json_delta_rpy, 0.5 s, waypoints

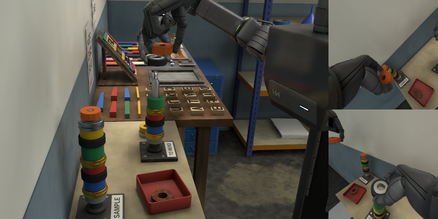R 485 -90 1114, 0 59 -81, 100 0 0, 29, tips 13 10 104, 12 65 105, 6 37 54, -8 35 48, -18 33 44. L 549 119 1194, 0 0 -100, -93 36 0, 20, tips 14 -16 104, 12 -61 105, 5 -37 53, -8 -36 47, -18 -35 42. Base. Camera 782 724 1346, -34 -86 -39, -93 36 3

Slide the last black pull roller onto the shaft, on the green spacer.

{"right": {"position": {"x": 1.8, "y": -0.2, "z": -65.3}, "grip": 0.17, "thumb": {"thumb_x": 1.7, "thumb_y": 22.5, "thumb_z": -3.9}, "index": {"index_x": 2.8, "index_y": -22.1, "index_z": -5.0}, "middle": {"middle_x": 0.0, "middle_y": 0.1, "middle_z": 0.0}, "ring": {"ring_x": -0.1, "ring_y": 0.1, "ring_z": -0.4}, "little": {"little_x": 0.4, "little_y": 0.0, "little_z": 0.0}}, "left": {"position": {"x": 0.0, "y": 0.1, "z": 0.0}, "rotation": {"roll": -0.1, "pitch": 0.0, "yaw": 0.0}, "grip": 0.06, "thumb": {"thumb_x": 1.5, "thumb_y": -22.1, "thumb_z": -6.1}, "index": {"index_x": 3.3, "index_y": 21.2, "index_z": -6.1}, "middle": {"middle_x": 0.0, "middle_y": 0.0, "middle_z": -0.1}, "ring": {"ring_x": -0.1, "ring_y": 0.7, "ring_z": 0.8}, "little": {"little_x": 0.3, "little_y": 0.0, "little_z": -0.1}}, "base": {"forward": -0.1, "left": 0.0, "turn_left": 0.0}}
